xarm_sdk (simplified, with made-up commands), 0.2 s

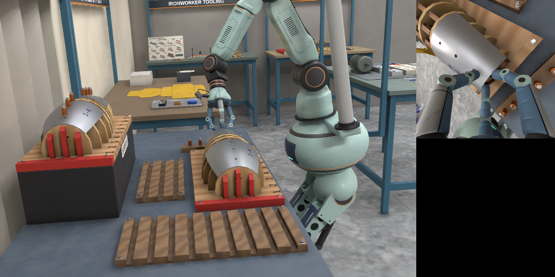R 350 163 111, 0 57 -82, 0 -82 -57, 27, tips 0 -21 146, 18 11 146, -18 11 146. Base. Camera 505 1695 517, -6 -96 -28, -100 8 -5
arm.set_servo_cartesian([350.5, 162.7, 111.4, -145.4, 0.1, -0.2])
arm.set_gripper_position(159)
arm.move_thumb(0.0, -21.0, 146.4)
arm.move_index(18.2, 11.0, 146.4)
arm.move_middle(-18.5, 10.9, 146.4)
base.move(0.0, 0.0, 0.0)

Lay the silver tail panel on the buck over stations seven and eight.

arm.set_servo_cartesian([350.6, 171.3, 112.4, -145.3, 0.2, -0.2])
arm.set_gripper_position(157)
arm.move_thumb(0.0, -21.4, 146.4)
arm.move_index(18.8, 11.4, 146.6)
arm.move_middle(-18.2, 10.7, 146.2)
base.move(0.0, 0.2, 0.0)
